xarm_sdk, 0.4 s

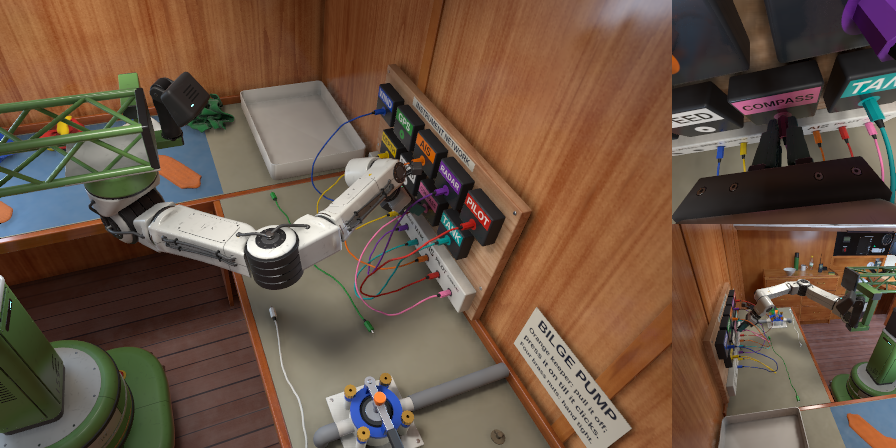R 1004 -74 1026, 74 0 -68, 0 -100 0, 14. Base. Camera 453 -827 1865, 28 64 -71, 94 -34 5
arm.set_servo_cartesian([1003.6, -74.4, 1026.3, 179.9, -47.5, 0.3])
arm.set_gripper_position(122)
base.move(0.0, 0.0, 0.0)

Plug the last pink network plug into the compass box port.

arm.set_servo_cartesian([1007.0, -74.5, 1025.6, 180.0, -47.5, 0.3])
arm.set_gripper_position(0)
base.move(0.2, 0.0, 0.0)
